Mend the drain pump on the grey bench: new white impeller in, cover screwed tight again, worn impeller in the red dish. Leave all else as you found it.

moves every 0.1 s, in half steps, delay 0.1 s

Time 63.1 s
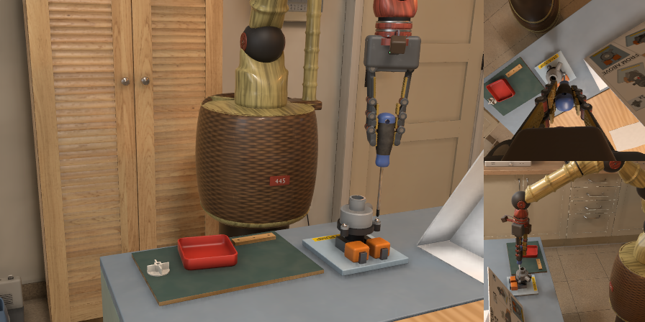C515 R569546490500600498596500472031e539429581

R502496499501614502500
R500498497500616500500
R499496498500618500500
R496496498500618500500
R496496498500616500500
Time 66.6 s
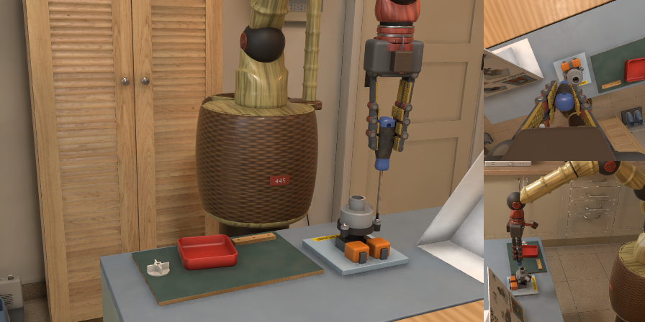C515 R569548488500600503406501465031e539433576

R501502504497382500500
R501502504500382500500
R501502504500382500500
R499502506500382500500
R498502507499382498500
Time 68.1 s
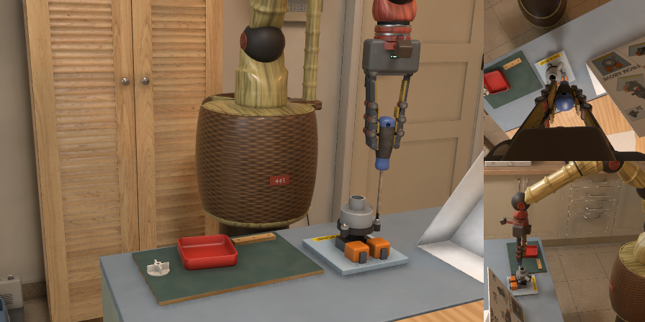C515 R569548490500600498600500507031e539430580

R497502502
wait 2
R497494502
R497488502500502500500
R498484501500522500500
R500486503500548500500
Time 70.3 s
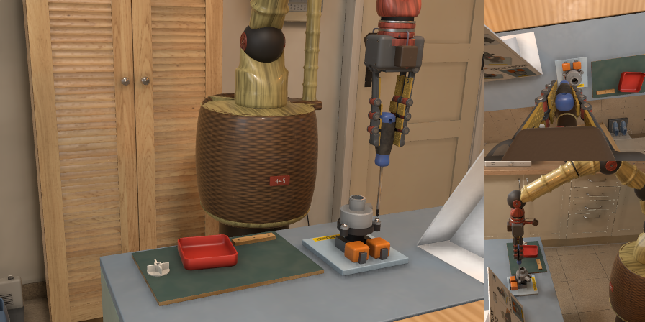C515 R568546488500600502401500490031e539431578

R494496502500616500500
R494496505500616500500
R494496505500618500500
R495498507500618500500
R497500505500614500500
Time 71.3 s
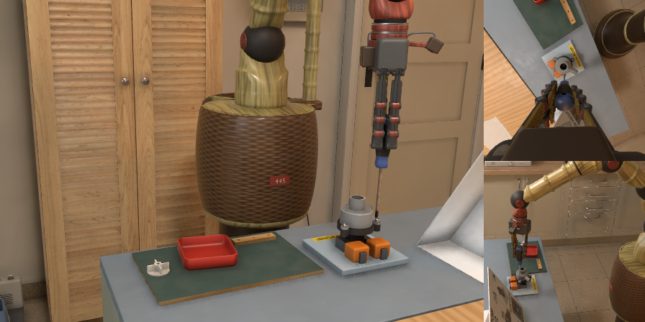C515 R568547489502600500508500600031e538430579

R497506500500472500500
R497504500500456500500
R497502500500442500500
R497502500500416500500
R497502500500394500500
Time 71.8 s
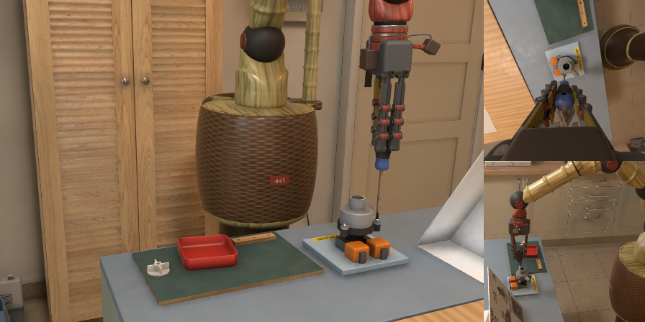C515 R568548489502600501469500595031e538431578

R497502500499386498500
R500502500497384500500
R500502500498382501500
R500502500498382501500
R501502502500382500500
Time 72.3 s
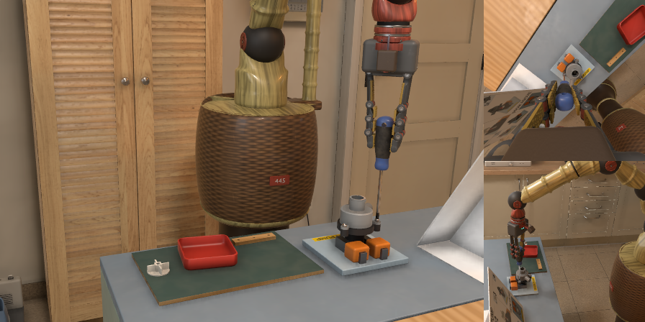C515 R568548488501600502402500519031e539432577

R500502503500382500500
R501502504499382498500
R499502506499382498500
R499502506498382501500
R499502506498382501500
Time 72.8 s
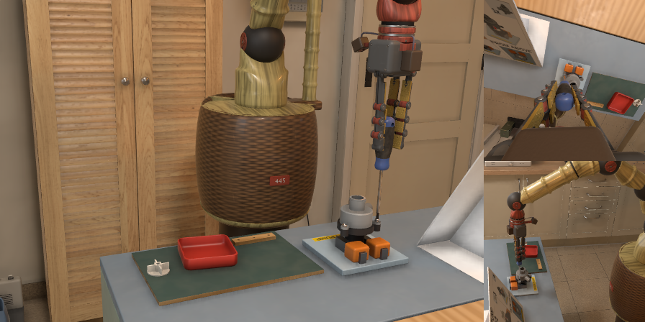C515 R569548488499600502439501421031e540432577

R499502506498382501500
R498502504500382500500
R497502505500382500500
R497502505498382501500
R495502507497382500500
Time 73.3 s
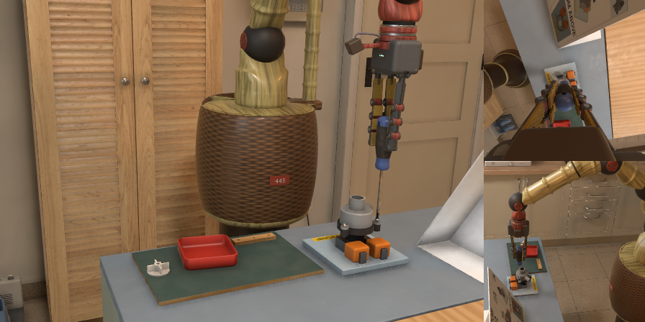C515 R569548489498600500532501405031e540431578

R494502505499382498500
R494502505499384498500
R495502504500388500500
R497502502498416501500
R497502502498448501500
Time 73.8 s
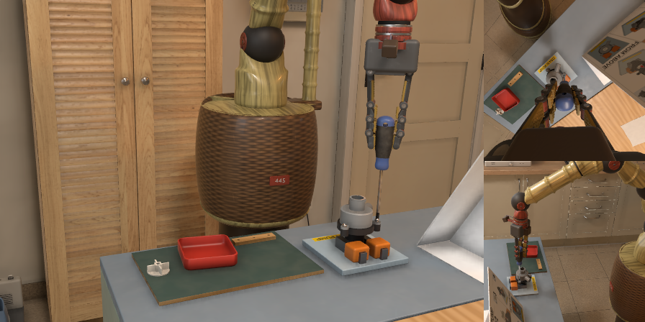C515 R569548490500600498600500491031e539430580

R495502504500474500500
hold
hold
hold
R498494504
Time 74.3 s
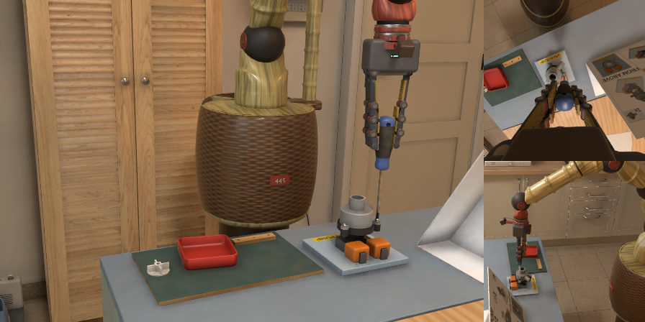C515 R568548490500600498600500508031e538430580

R498488504500504500500
R500484503500522500500
R500486503500548500500
R498490501500580500500
R500494500500604500500
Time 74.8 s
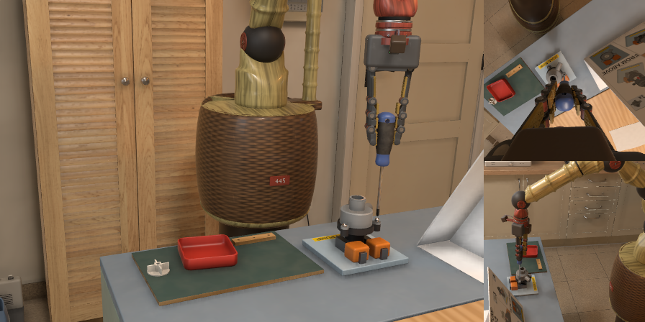C515 R569546490500600498596500472031e539429581

R502496499501614502500
R500498497501616502500
R499496498500616500500
R497496500500618500500
R496496498500618500500
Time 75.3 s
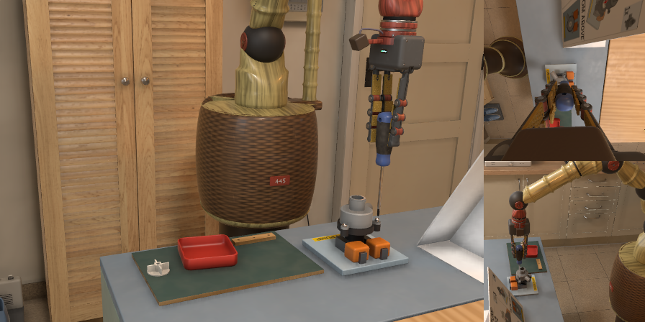C515 R569546489498600500519500402031e539430579

R496496498500616500500
R496496498500616500500
R496496498501618502500
R494496499501618502500
R494496499500618500500
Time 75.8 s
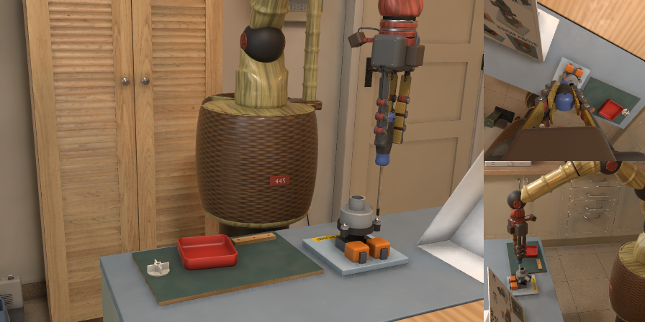C515 R569546488498600502421500439031e539432577

R493496501500616500500
R494496502500616500500
R494496502500618500500
R494496502500618500500
R494496505500616500500
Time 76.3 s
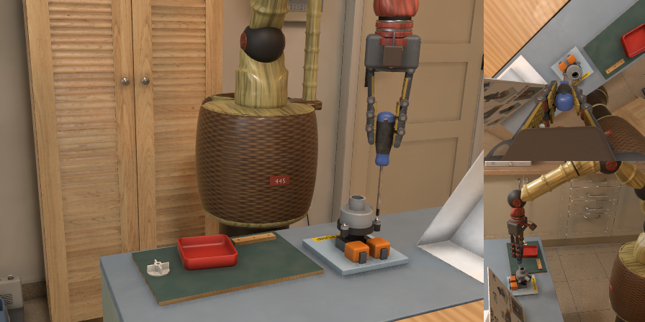C515 R568546488501600502410500544031e538431578

R495496507500616500500
R497498505500618500500
R497498505501614502500
R497500505500594500500
R498502504500568500500
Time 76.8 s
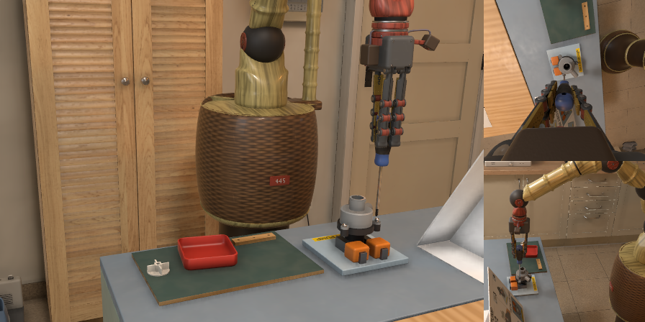C515 R568546489502600500491500600031e537430579

R497504502500536500500
R498504501
R498504501500488500500
R496504501500472500500
R496504501500456500500
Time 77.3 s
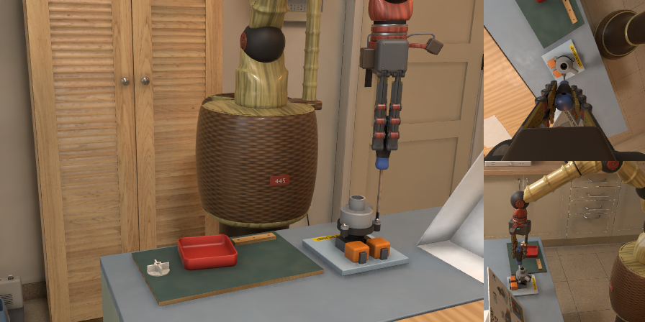C515 R568548489503600500498500600031e537430579

R497502500500442500500
R499502498498418501500
R499502498498394501500
R499502498498384501500
R499502498500384500500
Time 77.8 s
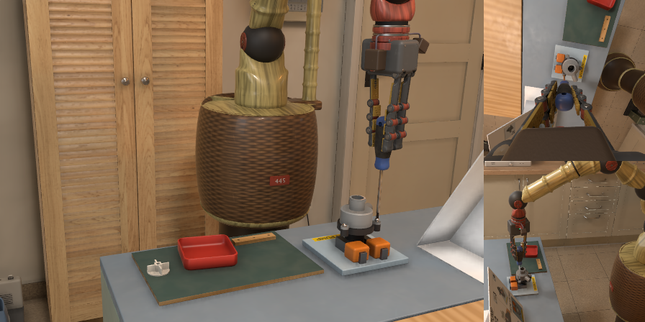C515 R568548489502600502426500567031e538432577

R500502500499382498500
R498502501499382498500
R500502503497382500500
R501502502497382500500
R501502504498382501500
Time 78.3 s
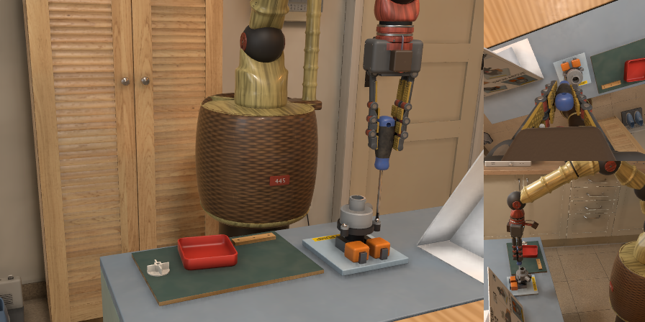C515 R569548488500600502407501464031e539432577

R501502504500382500500
R499502506500382500500
R499502506500382500500
R498502507497382500500
R498502507497384500500
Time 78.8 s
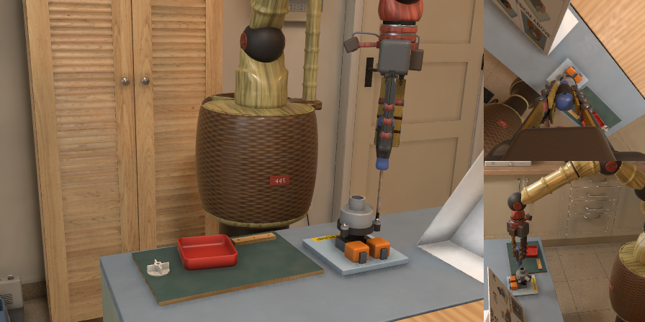C515 R569547489498600500489500401031e540432578

R497502505498384501500
R497502505500382500500
R495502504500382500500
R494502505499382498500
R494502505497382500500
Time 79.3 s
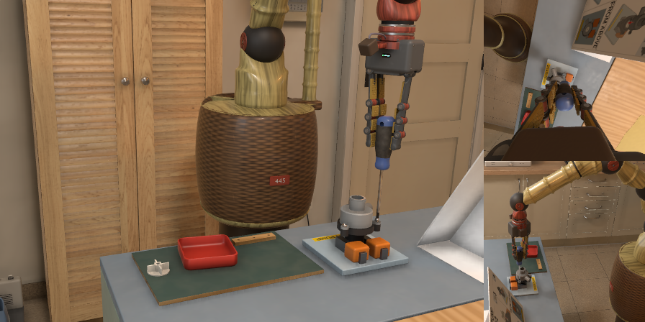C515 R569547490499600499583500444031e539431579

R494502505497388500500
R495502504498416501500
R497502502500448500500
R497502502500474500500
hold
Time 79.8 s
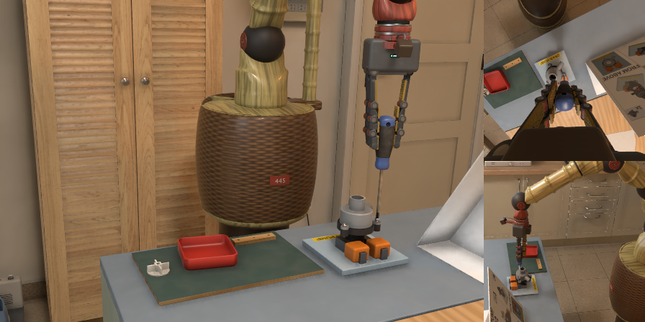C515 R569547490500600498600500507031e538430580

hold
R498494504
R498488504500502500500
R497484502500522500500
R498486501500548500500
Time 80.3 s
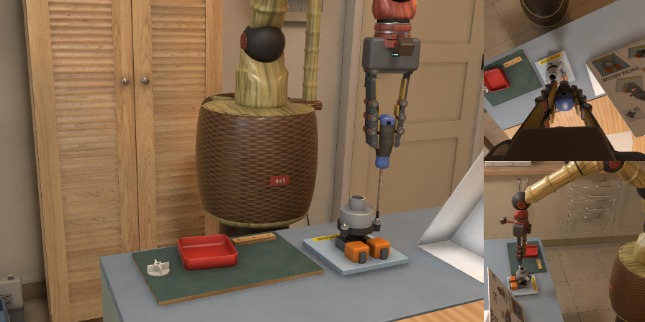C515 R568546490500600498600500501031e538429581

R501490502500580500500
R501494502500604500500
R500496500501614502500
R499496498501616502500
R499498496500618500500
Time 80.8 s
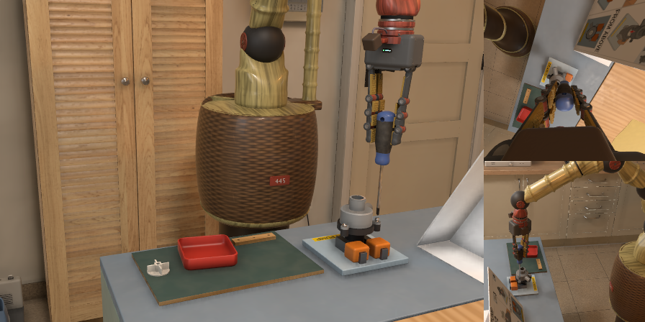C515 R569545490498600499560501420031e539430580

R498496497500618500500
R496496498500616500500
R496496498500616500500
R494498499500618500500
R494496499500618500500
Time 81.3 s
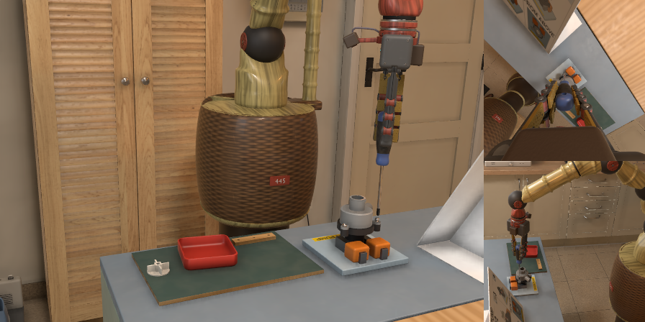C515 R569545489498600501455500411031e539431578

R494496499501618502500
R496496501501616502500
R496496501500616500500
R494496502500618500500
R494496502500618500500
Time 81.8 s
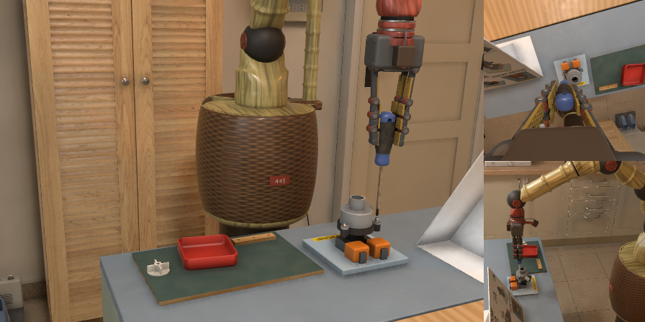C515 R568545488500600503400500501031e539431578

R494496502500616500500
R494496502500616500500
R494496505500618500500
R495496507500618500500
R498498507500614500500
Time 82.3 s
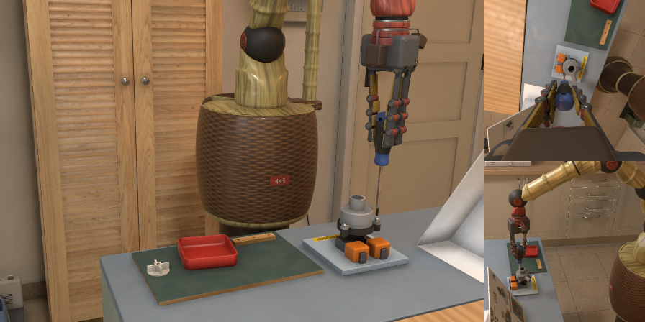C515 R567545489502600501456500590031e537430579

R497500505500594500500
R498502504500568500500
R497504502500536500500
R498506501500508500500
R498504501500488500500
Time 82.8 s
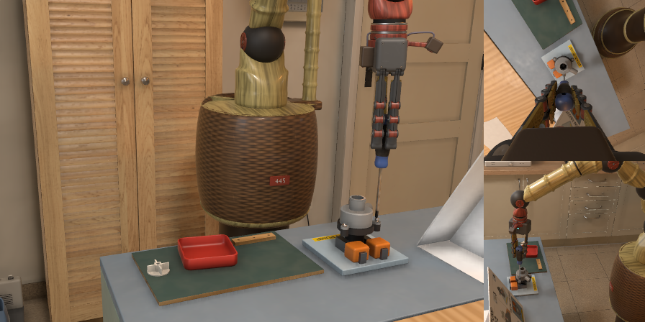C515 R568547489503600500507500600031e537430579

R496504501500472500500
R496504501500458500500
R497502500498442501500
R497502500498418501500
R499502498498396501500
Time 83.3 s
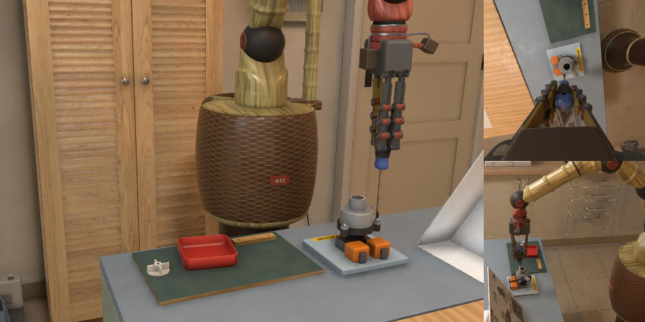C515 R568547489503600501461500592031e538431578

R499502498500386500500
R499502498498384501500
R500502500498384501500
R500502503498382501500
R500502503500382500500
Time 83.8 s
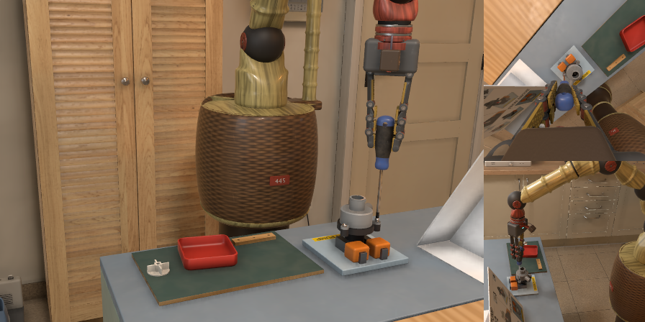C515 R568547488500600502400500509031e539432577

R500502503500384500500
R500502503500384500500
R501502504500382500500
R499502506500382500500
R499502506498384501500
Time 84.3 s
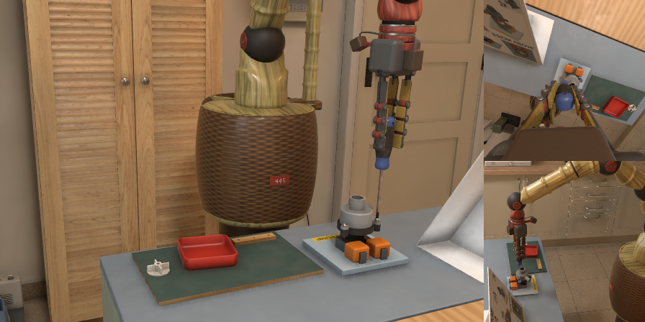C515 R569547488498600501446500416031e540432577

R498502507498384501500
R498502507500388500500
R497502505500416500500
R495502504500448500500
R497502502500474500500
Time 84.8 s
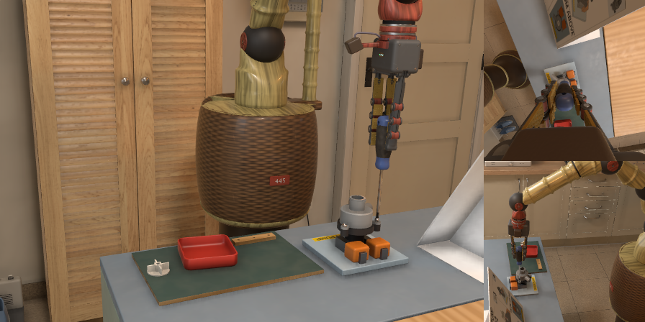C515 R569547489498600500523500403031e540431578

R497502502
hold
hold
R497488502500508500500
R496474501500520500500
R495468497498544501500
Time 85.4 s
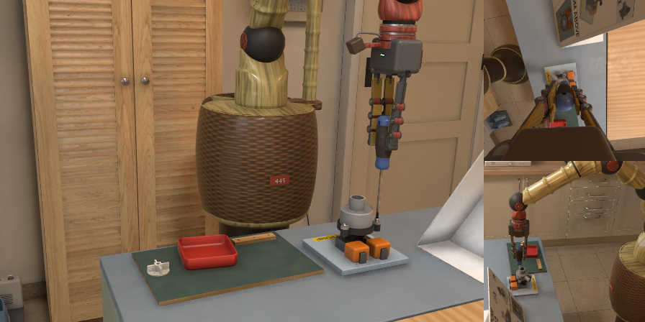C515 R569547489498600500528500404031e540431579

R493474495500568500500
R492478493500588500500
R491478489500602500500
R490478487500610500500
R487482487500614500500
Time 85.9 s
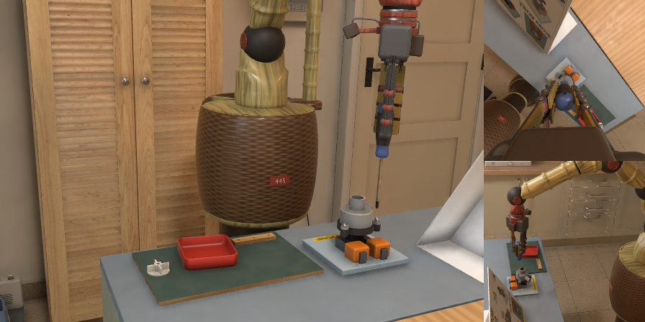C515 R568540487498600501451500413031e538430578

R483488485500614500500
R481490482500614500500
R480492480500616500500
R481492482500616500500
R480494485500614500500
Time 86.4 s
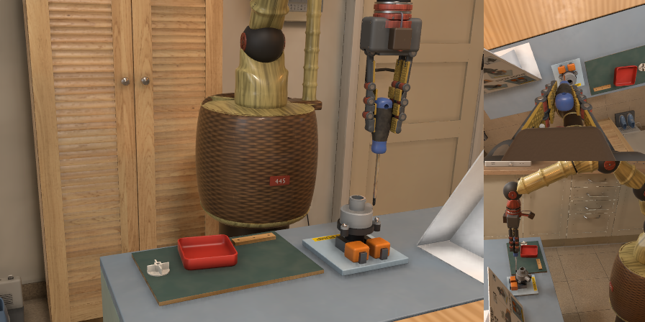C515 R564538482500600502400500502031e536432575

R479494489500614500500
R476496499500616500500
R475498504500616500500
R475500510500614500500
R475500510500614500500
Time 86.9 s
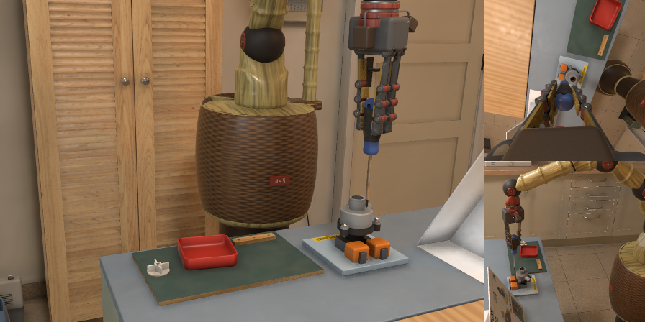C515 R558538480502600501456500590031e533431576

R475500510500616500500
R477500510501614502500
R482504509501610502500
R483508508500602500500
R488510507500588500500
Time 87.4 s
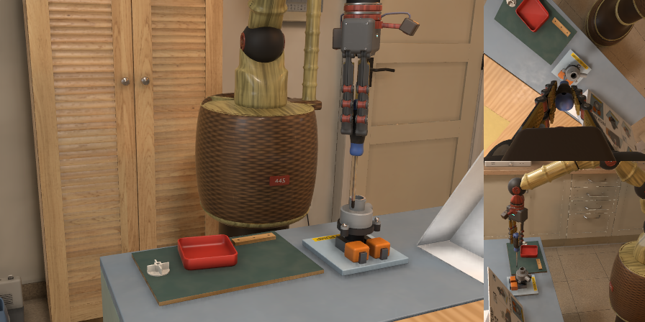C515 R553540482502600499557500582031e531429578

R491506505500570500500
R494502505500548503500
R495500504498532501500
R497498502500516500500
hold
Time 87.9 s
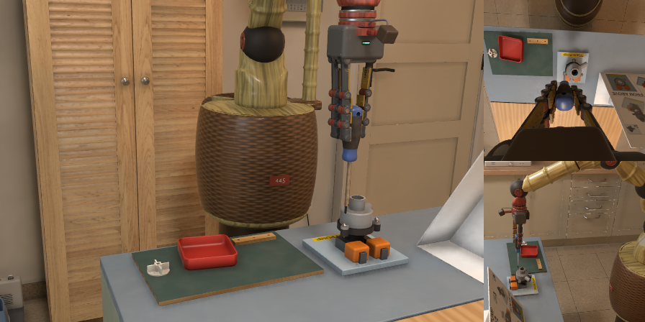C515 R551542483501600498590500544031e530429578

hold
hold
R500496503
hold
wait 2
R500512503
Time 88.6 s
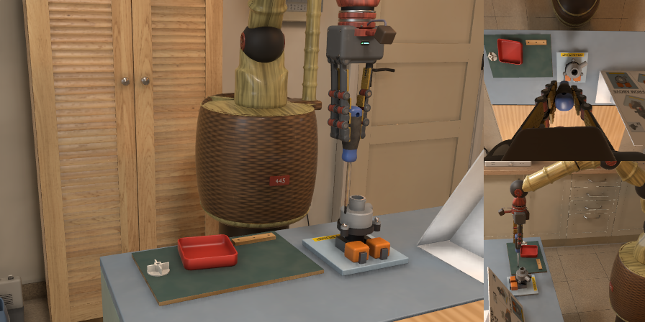C515 R551542483501600498590500544031e531429578

R500524503
R500522503
R500510503
R498506504
R498506504
